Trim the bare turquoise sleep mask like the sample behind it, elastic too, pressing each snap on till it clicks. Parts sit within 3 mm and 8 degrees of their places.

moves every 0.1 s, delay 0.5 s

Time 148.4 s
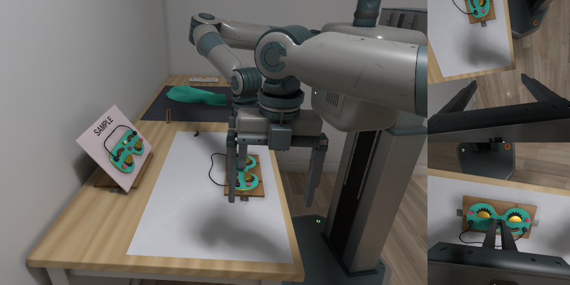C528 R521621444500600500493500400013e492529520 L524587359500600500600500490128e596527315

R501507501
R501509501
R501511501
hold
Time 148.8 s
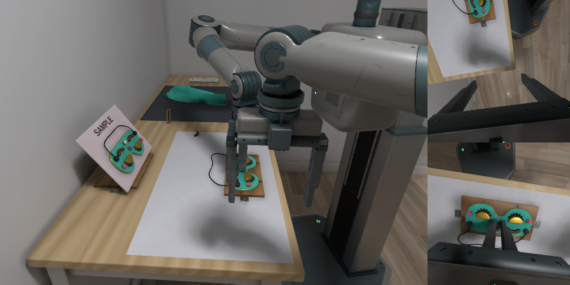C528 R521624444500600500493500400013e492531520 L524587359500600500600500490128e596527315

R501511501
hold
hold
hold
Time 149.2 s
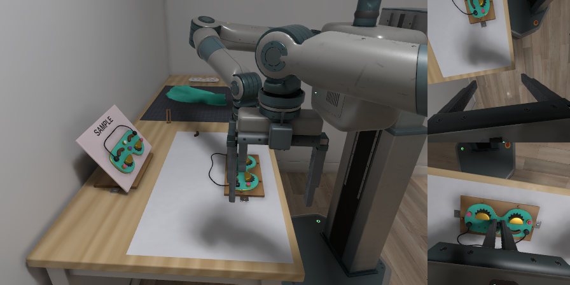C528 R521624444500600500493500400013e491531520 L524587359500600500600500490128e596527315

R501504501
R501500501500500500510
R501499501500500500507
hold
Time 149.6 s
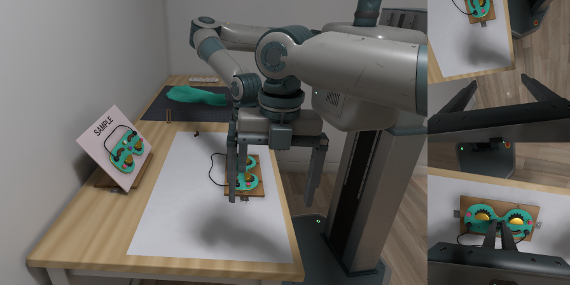C528 R521625444500600500492500400013e491532519 L524587359500600500600500490128e596527315

hold
R501497501
R501492501
R500485503499501500500
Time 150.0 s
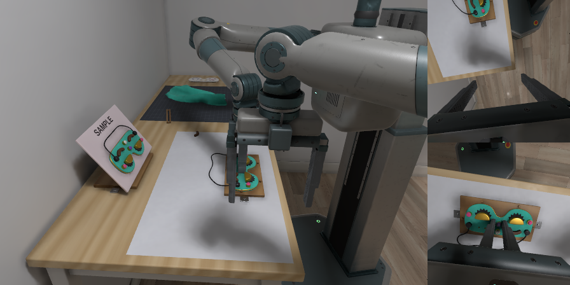C528 R521625444500600500492500400023e491532519 L524587359500600500600500490128e596527315

R496479509499505500500
R491475518500511500510
R483478534500521500500e499482538
R475484549500531500500e499484554
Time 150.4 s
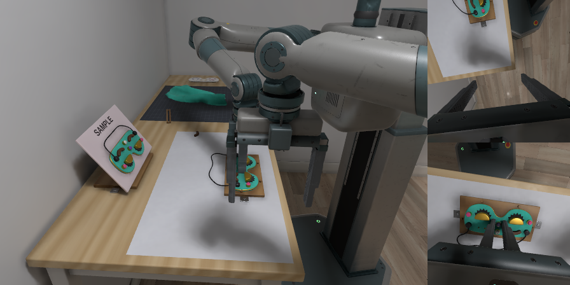C528 R521624444500600500492500400020e491532519 L524587359500600500600500490128e596527315

R469491561500539500500e500489567
R465496567500544500500e503494573
R463498570500546499500e507497576
R463499571500547499500
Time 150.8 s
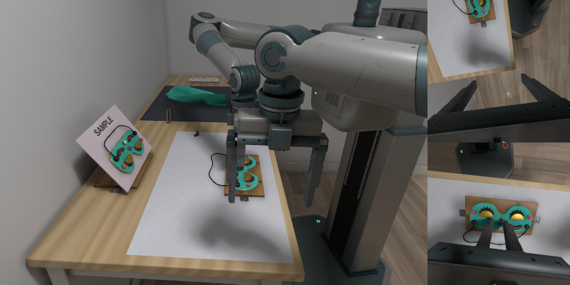C528 R518618448500600500482500402030e491527526 L524587359500600500600500490128e596527315

R463499571501547500500
R463500571501546500500
R463500572501546500500e522501568
R463501571501546500500e524503565
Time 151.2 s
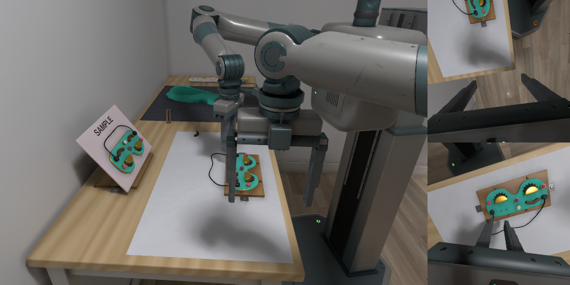C528 R508616468500600499441499419030e492524549 L524587359500600500600500490128e596527315

R464503570501545500500e525504559
R466508566501543500500e524508552
R473514554500535500500e519512539
R480519540500526500500e513513527
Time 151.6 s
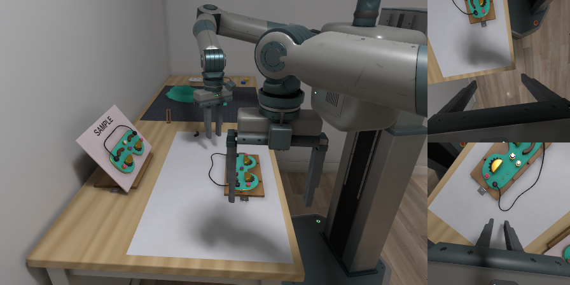C528 R495616490500600499409500458030e497524572 L524587359500600500600500490128e596527314

R488519524500515501500
R494516513501508501500
R499510505
R500506502
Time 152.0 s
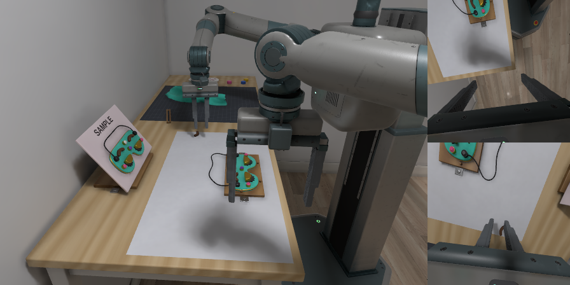C528 R484618511501600499400501505030e505526590 L524587359500600500600500490128e596527314

hold
hold
hold
hold
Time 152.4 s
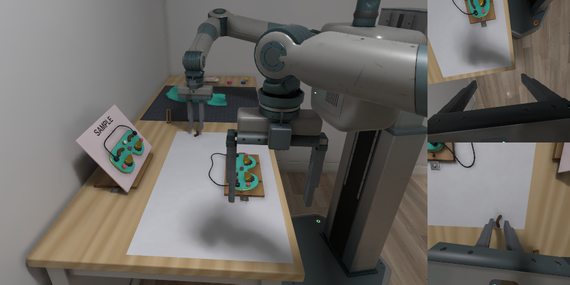C528 R481623517500600500402501518030e507529594 L524587359500600500600500490128e596527314

R502504501500499500500
R503508502
R503511502
R503511501
R502509501
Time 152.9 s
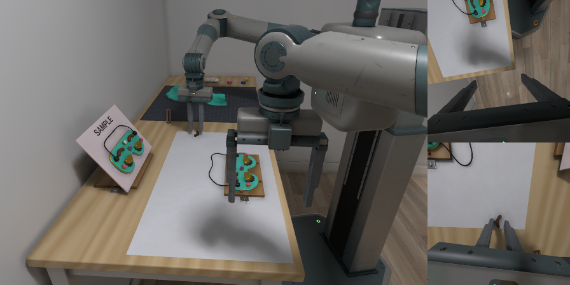C528 R481624517500600500402500518030e507529594 L524587359500600500600500490128e596527314

R501507501
hold
hold
hold
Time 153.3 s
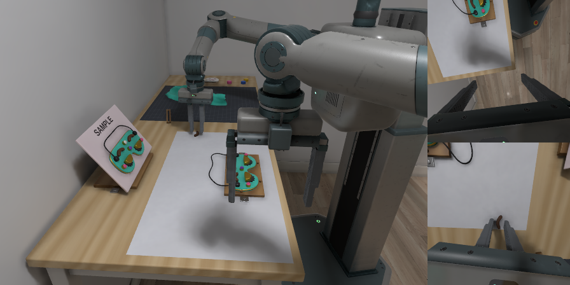C528 R482627517500600500402500518030e506531594 L524587359500600500600500490128e596527314

R501499500500500500470
hold
hold
hold
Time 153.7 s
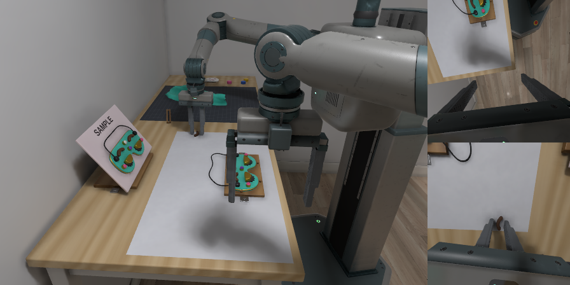C528 R482629517500600500402500518030e506532594 L524587359500600500600500490128e596527314

hold
hold
R501493501
R501486500499499500500
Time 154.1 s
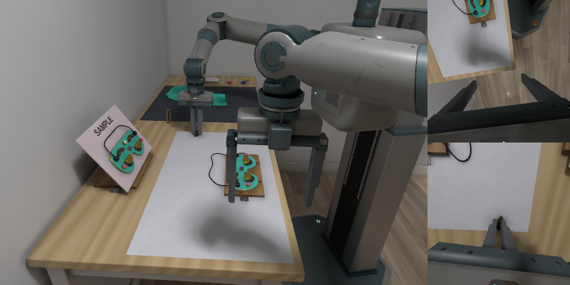C528 R482629517500600500402500518012e506532593 L524587359500600500600500490128e596527314

R503479497499493500500
R506474492500485500500
R512470482500471500500e496483489
R517470473500458500500e492482481
R520477466500448500500e488486474
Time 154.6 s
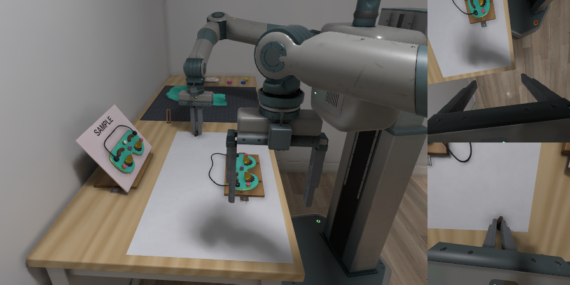C528 R482627517500600500402500517012e506532594 L524587359500600500600500490128e596527314

R523487463500443500500e485492469
R524494461500440500500e483497465
R524497461500439500500e483500465
R524499461499438500500e484501464
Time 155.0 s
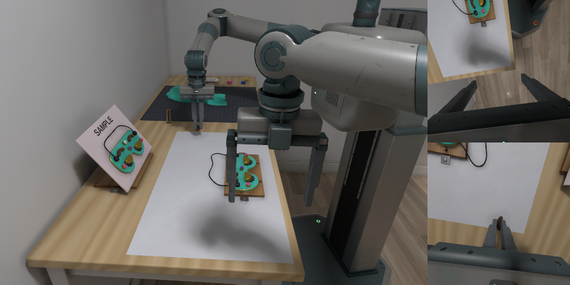C528 R485619513500600500400500492012e506527592 L524587359500600500600500490128e596527314

R524499461499438500500
R524499461499438500500
R524500461499438500500
R524499460499438500500e487503458
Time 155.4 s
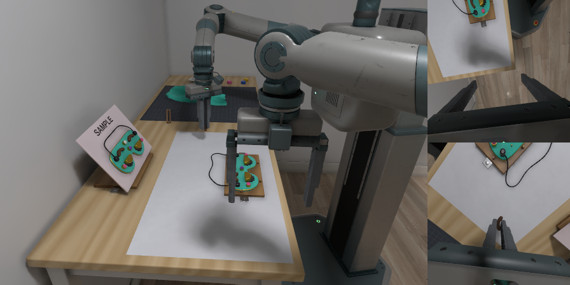C528 R492616500500600500425500434012e501524581 L524587359500600500600500490128e596527314

R524499460499438500500e489500456
R525499460499438500500
R525499461500438500500
R524499461500438500500
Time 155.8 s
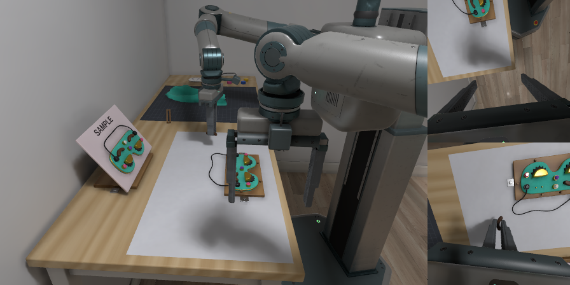C528 R499616488500600500484500401012e496525570 L524587359500600500600500490128e596527314

R524499461499439500500
R523499462499440500500e495505456
R522500464499443501500e497503457
R518504471499453501500
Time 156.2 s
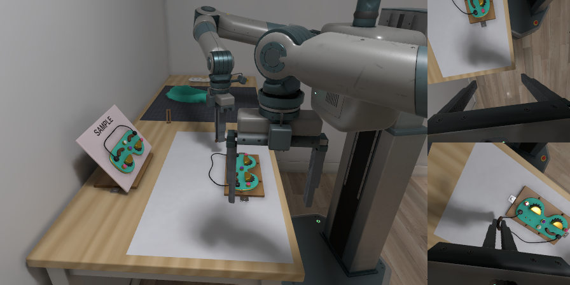C528 R506615475501600500550500413012e493525556 L524587359500600500600500490128e596527315

R514509478499465500500
R509512488499479500500
R505512495
R502509499
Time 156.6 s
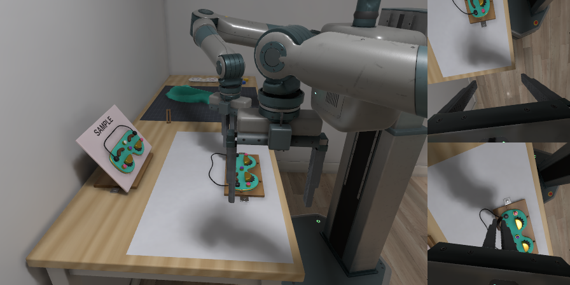C528 R513615462501600500592499462012e491527541 L524587359500600500600500490128e596527315

hold
hold
R501501501
hold
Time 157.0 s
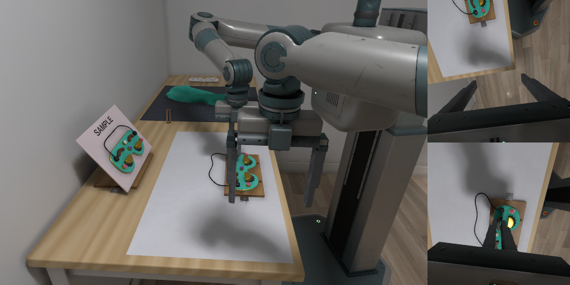C528 R517619457501600500600499492012e490530535 L524587359500600500600500490128e596527315

R501500501
hold
hold
R501503501
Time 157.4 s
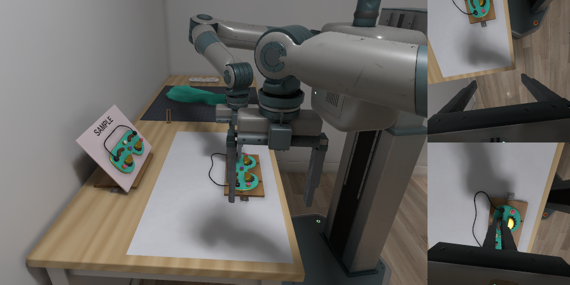C528 R517620456500600499600500493012e490531534 L524587359500600500600500490128e596527315

R500506500
R500507500
R500506500
R500505501
R501505501
R501506501
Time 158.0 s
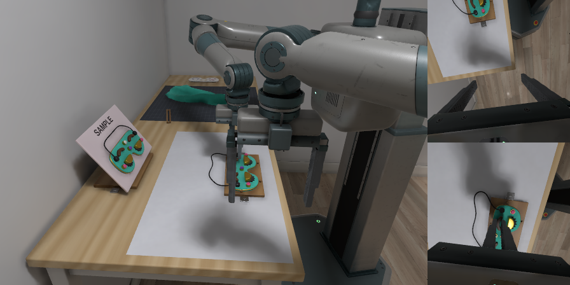C528 R517621456500600499600500493012e490531534 L524587359500600500600500490128e596527315

R501507501
R501508501
R501510501
hold
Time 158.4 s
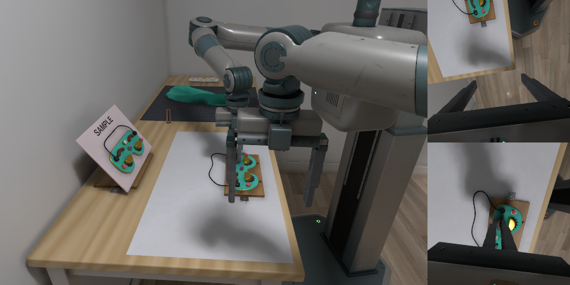C528 R516623456500600499600500493012e490533534 L524587359500600500600500490128e596527315

hold
hold
R501505502
R501501502501500500510
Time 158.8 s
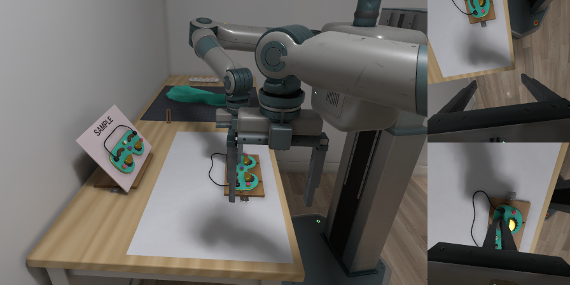C528 R516624456500600499600500493012e490534534 L524587359500600500600500490128e596527315

R501500502501500500507
R501497501500500500500
R501492501
R501485501
R504476501
R508467502500500500540e503477502
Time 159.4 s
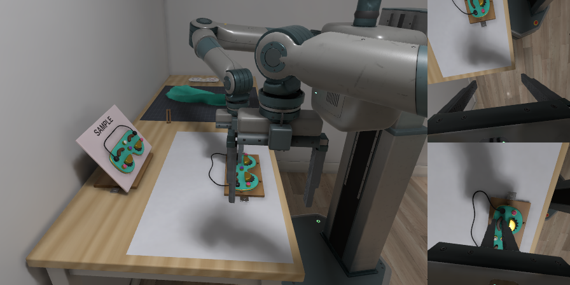C528 R516625456500600500600500493022e490534533 L524587359500600500600500490128e596527315

R514454503500500500540e506466501
R520443504500500500540
R524438505500500500540
R526440506500500500540
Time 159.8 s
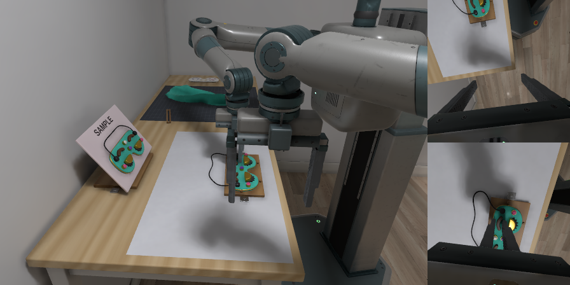C528 R517622456500600500600500493019e490532534 L524587359500600500600500490128e596527315

R522451505500500500531
R517465504
R510479503
hold
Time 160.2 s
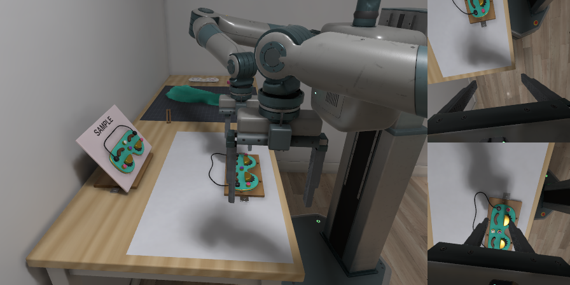C528 R521608457500600500600500493082e492520535 L524587359500600500600500490128e596527315

R503496502
hold
hold
hold
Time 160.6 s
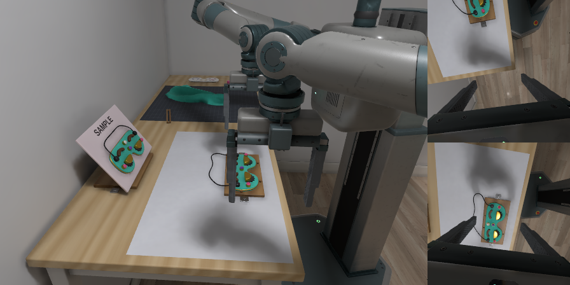C528 R527593458500600499600500493128e495511535 L524587359500600500600500490128e596527315

hold
hold
hold
hold
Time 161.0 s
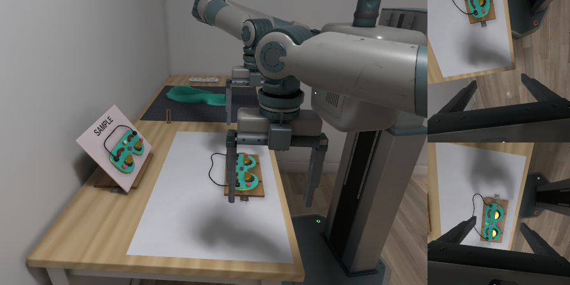C528 R528592458500600500600500493128e495511535 L524587359500600500600500490128e596527315

hold
hold
hold
hold
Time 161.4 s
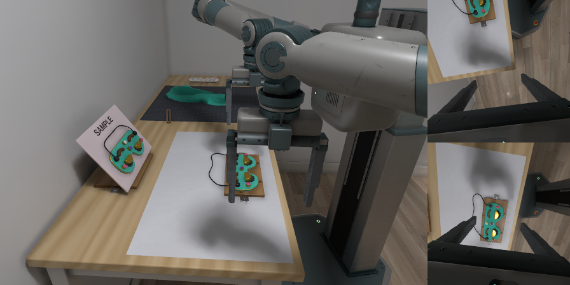C528 R528592458500600500600500493128e495511535 L524587359500600500600500490128e596527315

hold
hold
hold
hold
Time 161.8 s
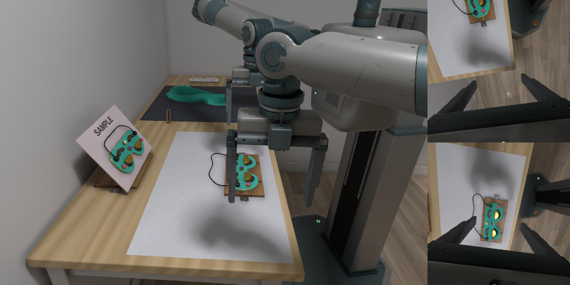C528 R528592458500600500600500493128e495511535 L524587359500600500600500490128e596527315

done
